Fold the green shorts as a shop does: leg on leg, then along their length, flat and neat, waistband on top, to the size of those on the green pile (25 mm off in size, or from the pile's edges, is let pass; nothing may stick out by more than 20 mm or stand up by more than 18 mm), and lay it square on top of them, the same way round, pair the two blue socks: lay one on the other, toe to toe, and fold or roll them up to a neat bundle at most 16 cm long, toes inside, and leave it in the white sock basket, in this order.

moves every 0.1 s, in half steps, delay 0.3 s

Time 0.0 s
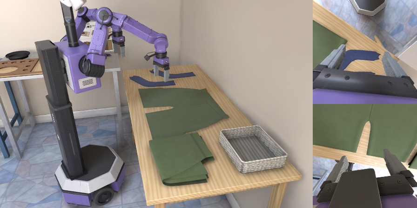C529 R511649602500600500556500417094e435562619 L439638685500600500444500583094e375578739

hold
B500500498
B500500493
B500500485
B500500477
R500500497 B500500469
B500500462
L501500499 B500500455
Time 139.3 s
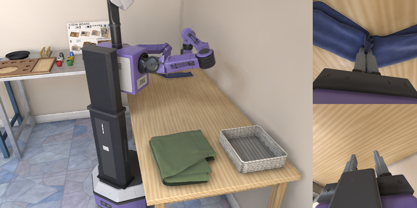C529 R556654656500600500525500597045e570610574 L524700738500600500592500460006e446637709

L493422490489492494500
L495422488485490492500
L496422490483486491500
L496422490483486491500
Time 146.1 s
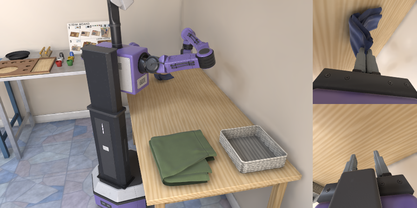C529 R556654656500600500525500597045e570610574 L500677715572569487569433526006e382663719

L455538484502500493500e436492478
L455536484502500493500e438482481
L455536484502500493500e437480479
L454536483502500493500
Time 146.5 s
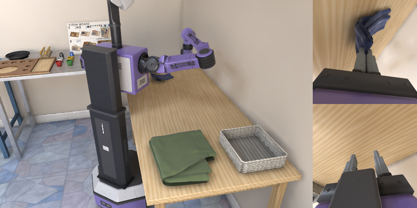C529 R556654656500600500525500597045e570610574 L493683712574566488566429525006e371662716

L454534483502500493500
L454532483502500493500
L454530483e447470478
L451528483503500494500e448458483
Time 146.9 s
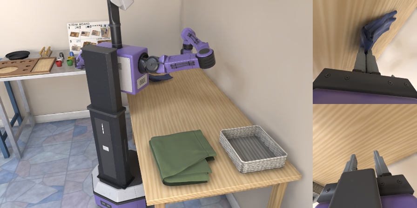C529 R556654656500600500525500597045e570610574 L485689709577563489564427524006e361660712

L451526483502500496500
L457522486502500496500
L466516487
L479510492
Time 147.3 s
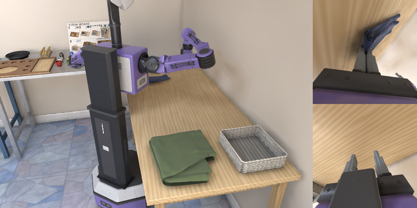C529 R556654656500600500525500597045e570610574 L477694706579561490561424523006e352655708

hold
hold
hold
L500498500500500500516
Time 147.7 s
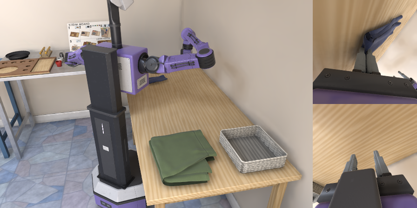C529 R556654656500600500525500597045e570610574 L472697704580560490560423523006e346650705

L499494501
L497492500
L494492500
L486492499
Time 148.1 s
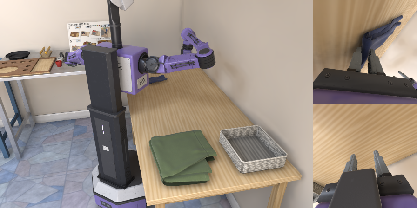C529 R556654656500600500525500597045e570610574 L472697704580560490560423523022e346650705

L474492502500498503500
L460486504501498507500
L456480505500496511500
L467468506501496518500
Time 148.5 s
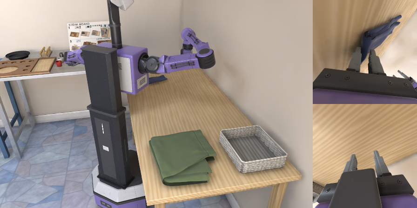C529 R556654656500600500525500597045e570610574 L471695704580560490560423523022e345648705

L484460506499494525500
L500448506499492531500
L505444506499492534500
R500500500 L504456504499494525500
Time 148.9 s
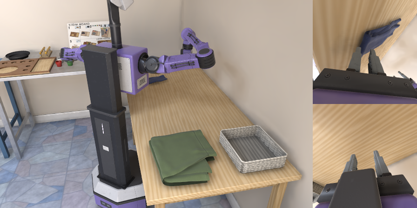C529 R556654656500600500525500597045e570610574 L464692705575565492565428524022e341641703

L501476501
hold
hold
L500500500
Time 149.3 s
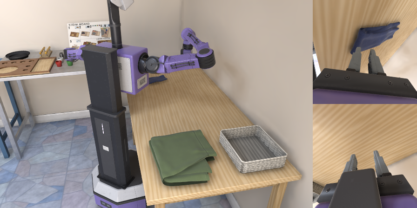C529 R556654656500600500525500597045e570610574 L465683706564577494575440527022e345642708

hold
L503494500500498506540
L507482502501496518540
L518472502500492530533
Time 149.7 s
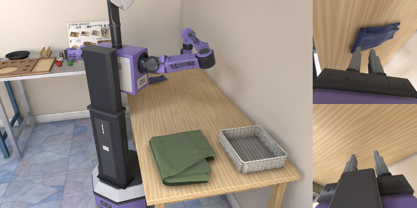C529 R556654656500600500525500597045e570610574 L464683706563578494576441528022e346642709

L532470505500492535500
L546474506501490537500
L556478508501490537500
L563482507503490538500
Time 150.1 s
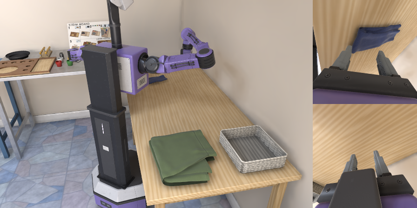C529 R556654656500600500525500597045e570610574 L466680706555584496581449530070e351645712

L568486508501492537500
L569490507501492537500
L565496508503494535500
L562502505503494535500
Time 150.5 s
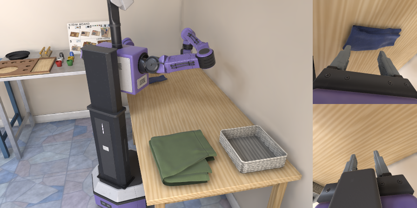C529 R556654656500600500525500597045e570610574 L475677708536593498588467535070e373646724

L558508504502496534500
L554510502502496531500
L545512502501496524500
L531508501502496517500
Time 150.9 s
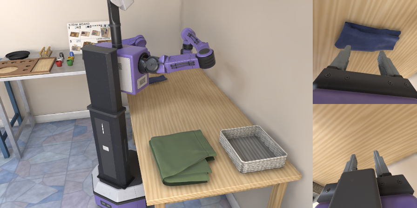C529 R556654656500600500525500597045e570610574 L486676709515599500592486538070e396640729

L517506501
hold
L500500500
hold
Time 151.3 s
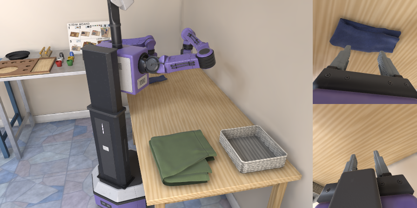C529 R556654656500600500525500597045e570610574 L494678710501600500592499540070e411635728

hold
L498518504499502499494
L496536507
L493554510
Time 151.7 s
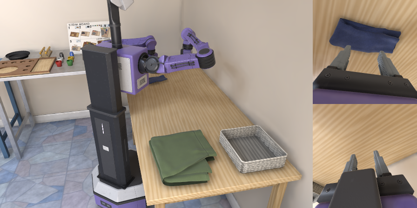C529 R556654656500600500525500597045e570610574 L494678710500600501592500540070e413634728

L493558507499500501500
L494558505
L497558503
L499556501500500500497
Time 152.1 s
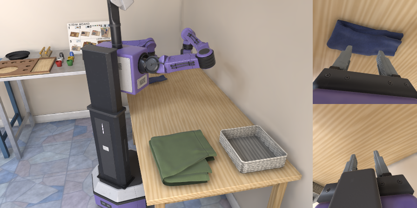C529 R556654656500600500525500597045e570610574 L493684711501600500592499539064e411637728

L500554500500500500497
L500538500
hold
hold
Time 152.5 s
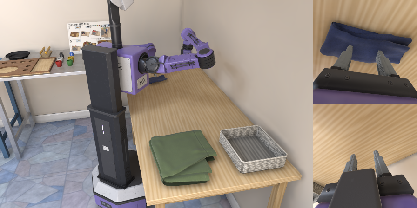C529 R556654656500600500525500597045e570610574 L493694711500600499592500539061e410642727

L499500499
hold
hold
hold
hold
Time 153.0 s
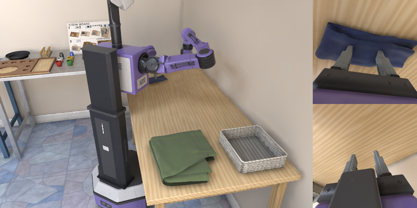C529 R556654656500600500525500597045e570610574 L493697711500600499592500539061e410644727

L500502500
L500504500
L500508500
L500510500
L500510500
L500510500
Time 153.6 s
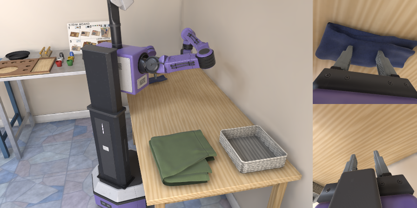C529 R556654656500600500525500597045e570610574 L493698711500600499592500539061e410644727

L500510500
hold
hold
L500506500500500500500
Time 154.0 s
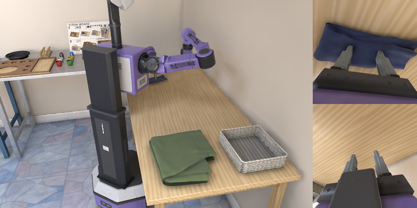C529 R556654656500600500525500597045e570610574 L493699711500600499592500539061e410645726

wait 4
L499506501500500500493
hold
hold
L500508500
hold
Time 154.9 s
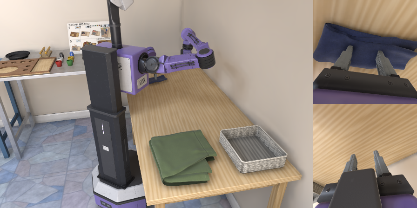C529 R556654656500600500525500597045e570610574 L493700711501600500592500539061e410645726

L499506499499500501493
hold
L497508500499500501493
hold
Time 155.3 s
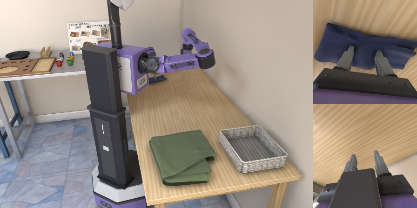C529 R556654656500600500525500597045e570610574 L493700711501600500592499539054e410646726

L499506501501500501493
hold
L499508501500500503493
L499508501499500501500
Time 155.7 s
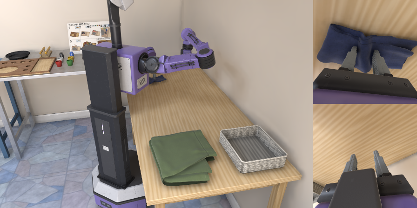C529 R556654656500600500525500597045e570610574 L493700711501600499592499539041e410646726

L497508500499500501493
hold
L497508500500500500493
hold
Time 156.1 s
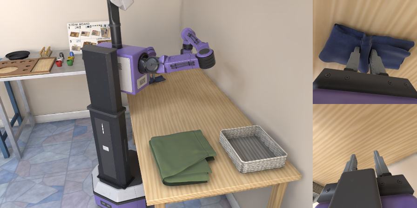C529 R556654656500600500525500597045e570610574 L493700711500600500592500539029e410645726

L500506500500500500493
L500508500
L499508501500500503495
L499508501
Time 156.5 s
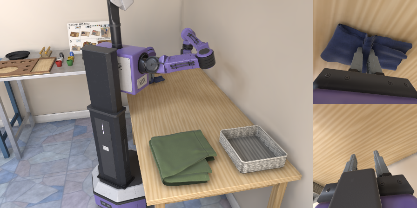C529 R556654656500600500525500597045e570610574 L493700711501600500592499539017e410646726

hold
hold
L499508501500500500496
hold
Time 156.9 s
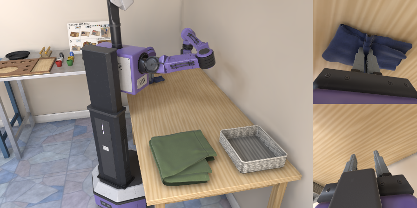C529 R556654656500600500525500597045e570610574 L493700711501600500592500539010e410645726

hold
hold
L499506501
hold
L499508501
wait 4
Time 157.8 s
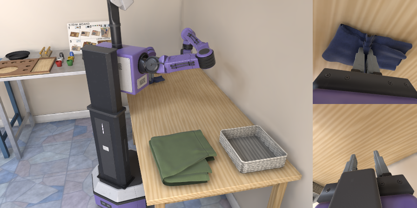C529 R556654656500600500525500597045e570610574 L493700711501600500592499539010e410645726

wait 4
L500494500
L499486501
L499472501
L499458501
L500448500
L500444500500500503500
L500444500
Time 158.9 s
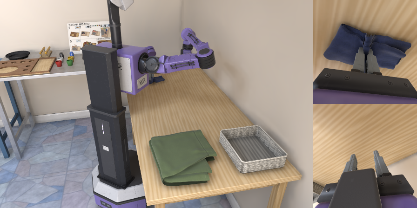C529 R556654656500600500525500597045e570610574 L493698711500600500592500539010e410644727

L501444499
L501444499500498500500
L503444497
L504444496
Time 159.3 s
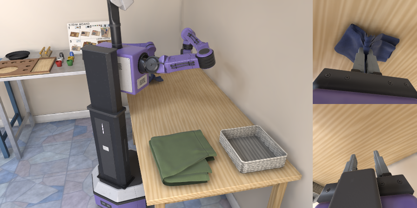C529 R556654656500600500525500597045e570610574 L493689711500600500592500540010e411639728

L507444493
L512446492
L512448492499498501500
L512454492
